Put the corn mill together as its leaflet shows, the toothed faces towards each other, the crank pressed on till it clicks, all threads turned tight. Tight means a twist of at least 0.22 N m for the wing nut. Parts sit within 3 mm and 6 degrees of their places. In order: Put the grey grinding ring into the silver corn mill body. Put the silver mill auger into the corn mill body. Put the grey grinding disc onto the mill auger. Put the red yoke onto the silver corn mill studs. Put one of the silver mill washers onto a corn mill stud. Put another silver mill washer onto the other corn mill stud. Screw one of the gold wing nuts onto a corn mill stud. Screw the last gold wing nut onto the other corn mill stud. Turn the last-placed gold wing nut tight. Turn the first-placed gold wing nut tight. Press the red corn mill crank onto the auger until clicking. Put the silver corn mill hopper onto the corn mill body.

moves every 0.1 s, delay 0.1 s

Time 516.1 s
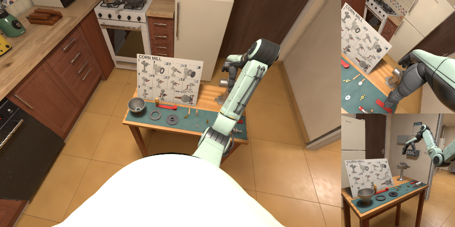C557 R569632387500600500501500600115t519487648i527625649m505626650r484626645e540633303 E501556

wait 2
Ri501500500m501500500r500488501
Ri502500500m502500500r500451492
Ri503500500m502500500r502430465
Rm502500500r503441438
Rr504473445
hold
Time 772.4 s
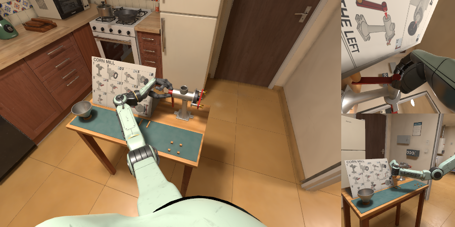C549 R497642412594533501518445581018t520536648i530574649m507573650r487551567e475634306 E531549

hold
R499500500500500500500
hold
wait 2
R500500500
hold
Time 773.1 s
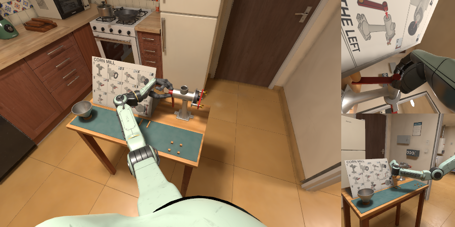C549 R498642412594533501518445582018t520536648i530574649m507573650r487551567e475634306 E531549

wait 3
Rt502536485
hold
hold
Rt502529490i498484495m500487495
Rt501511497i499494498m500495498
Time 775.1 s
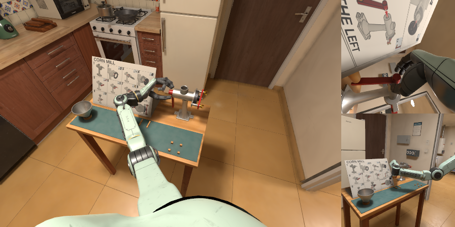C549 R498642412594533501518445582040t519526648i530586650m508586650r487548579e476634306 E531549

hold
hold
R498500500502500499500
R497499500504499499500
R499499500505499498500
R502500500506500498500
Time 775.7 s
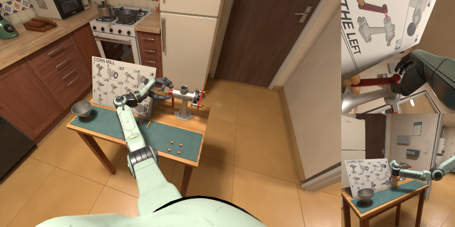C549 R497641412595531503516441579040t519527648i530586650m508586650r487548580e475634306 E531549

R503501499505501498500
R502501499504500498500
hold
R501500500501500500500
hold
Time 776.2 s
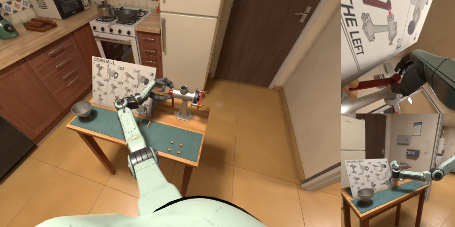C549 R498642412596529505515435575040t519527648i530586650m508586650r487548580e476634306 E531549

hold
Rt500501500i500499500m500498500
Rt500504500i500496500m500495500
Rm500495500
Rt500504500i500496500m500495500
Rt500503500i500496500m500495500
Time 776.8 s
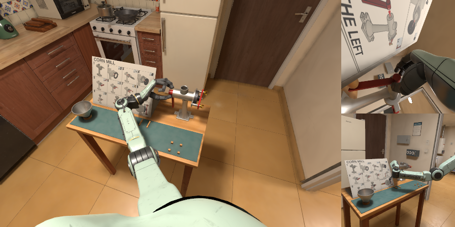C549 R498642412596529505515435575032t520531648i530582650m508581650r487548580e476634306 E531549

Rt500503500i500496500m500495500
Rt500503500i500496500m500495500
Rt500499500i500496500m500495500
Ri500496500m500495500
R500500500i500496500m500499500
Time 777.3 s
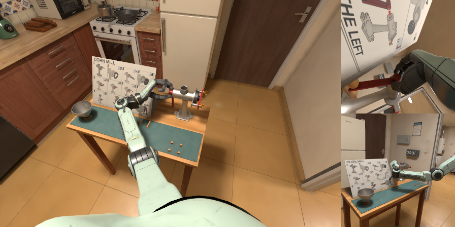C549 R498642412596529505515435575024t519531648i531575650m509574651r487548580e476634306 E531549

Ri500495500
Rt500501500i501500500m500498499
Rt501511498i499496498m499493497r500500499
Rt502521494i498491496m499488495r500500496
Rt502523493i498489496m499487494
Rt501517496i499491498m500490496r500500496
Rt501517496r500500497
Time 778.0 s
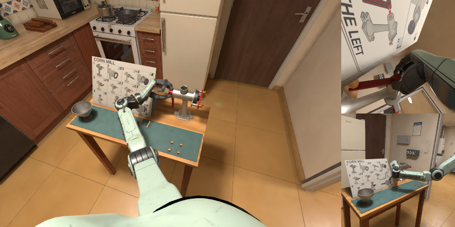C549 R498642412596529505515435575020t520534648i531573649m508573650r487548576e476634306 E531549

Rr500500497
Rt501517495r500501497
Rr500501497
hold
R500500500499500500500r500501497
R500500500498500501500
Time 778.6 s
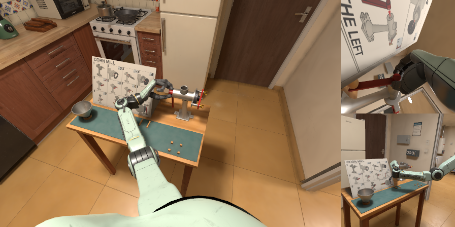C549 R498642412596529505515435575020t520534648i531573650m509573650r487549571e476634306 E531549

R500500500497500502500
R500500500496500501500r500502498
R500500500495500501500t501520494i498490496m499488495
R500500500495500502500t501518495i498491497
R500500500496500502500t501521494i498490496
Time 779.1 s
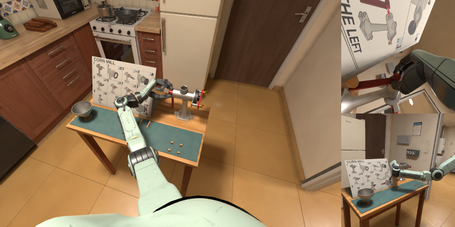C549 R498642412595531503517442579020t520534648i531573650m509573650r487552567e476634306 E531549

R500500500496500501500t501524492i498488496m499486494
R500500500496500501500t502525492
R500500500496500502500
R500500500496500502500t501525492
R500500500496500501500
